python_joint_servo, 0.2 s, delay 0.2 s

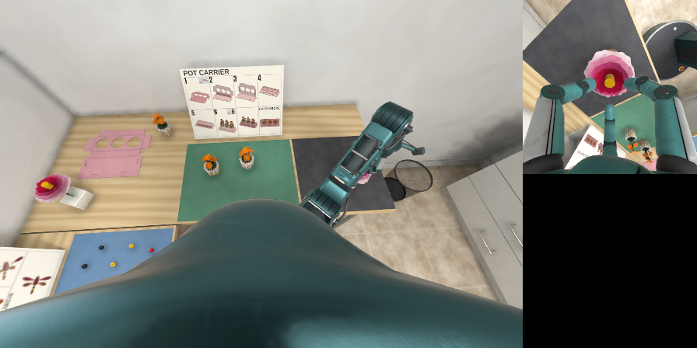R joints 42 35 100 -11 -96 -167, 438 -353 205, 0 1 -100, -50 87 0, 49, tips 0 -33 153, 29 17 152, -28 16 152. Torso joints 685. Base. Camera 93 0 778, 45 0 -89, -1 -100 0
arm.servo_j([0.739, 0.609, 1.738, -0.193, -1.674, -2.919])
arm.gripper.move(0.049)
arm.move_thumb(0.000, -0.033, 0.153)
arm.move_index(0.029, 0.017, 0.152)
arm.move_middle(-0.028, 0.016, 0.152)
torso.move(0.685)
base.move(0.000, 0.000, 0.000)

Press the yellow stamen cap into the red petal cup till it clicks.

arm.servo_j([0.739, 0.713, 1.779, -0.198, -1.820, -2.949])
arm.gripper.move(0.053)
arm.move_thumb(0.000, -0.034, 0.153)
arm.move_index(0.030, 0.017, 0.152)
arm.move_middle(-0.030, 0.017, 0.152)
